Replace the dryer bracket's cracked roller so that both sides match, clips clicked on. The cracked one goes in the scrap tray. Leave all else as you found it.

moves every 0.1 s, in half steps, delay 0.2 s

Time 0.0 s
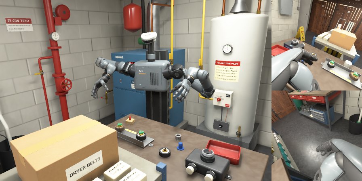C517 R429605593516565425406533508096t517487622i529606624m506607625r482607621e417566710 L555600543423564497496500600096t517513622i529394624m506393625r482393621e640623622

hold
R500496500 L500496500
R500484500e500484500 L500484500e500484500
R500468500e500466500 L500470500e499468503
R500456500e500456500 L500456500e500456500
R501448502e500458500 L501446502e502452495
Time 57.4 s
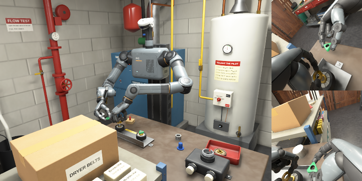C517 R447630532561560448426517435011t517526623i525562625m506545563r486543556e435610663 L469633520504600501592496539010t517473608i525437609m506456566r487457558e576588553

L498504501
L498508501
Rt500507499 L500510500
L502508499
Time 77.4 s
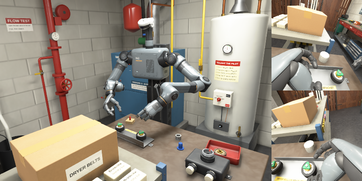C517 R462621537557567452426516435030t516514624i526579625m506543574r487540566e438612660 L502619512439567542549491586019t517479608i526429609m506456575r487460566e611593572

R476482576500512500500 L524482517
R483488555502510499500 L511492507
R488494533502506499500
hold
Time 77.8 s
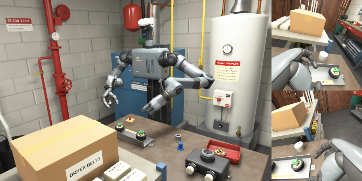C517 R456617554552567447420516442031t516513624i526579625m506543574r487540566e436614677 L509613517439567542550491586019t517479608i526429609m506456575r487460566e619589576

R498500501 L499500498
hold
hold
hold
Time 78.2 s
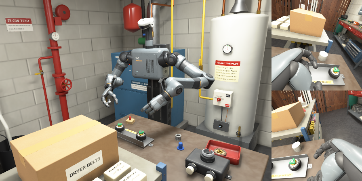C517 R454616557551567446419516444031t516513624i526579625m506543574r487540566e437614681 L508613517439567543550490586019t517479608i526429609m506456575r487460566e619589576

hold
hold
hold
hold
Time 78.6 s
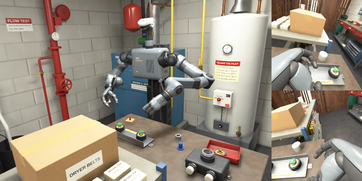C517 R455616557551567446419516444031t516513624i526579625m506543574r487540566e436614681 L508613517439567543550490586019t517479608i526429609m506456575r487460566e619588576

hold
hold
hold
hold
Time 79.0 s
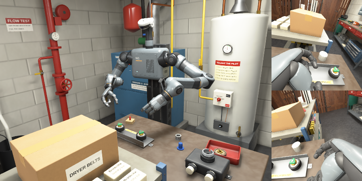C517 R455616557551567446419516444031t516513624i526579625m506543574r487540566e436614681 L508613517439567543550491586019t517479608i526429609m506456575r487460566e619588576

done
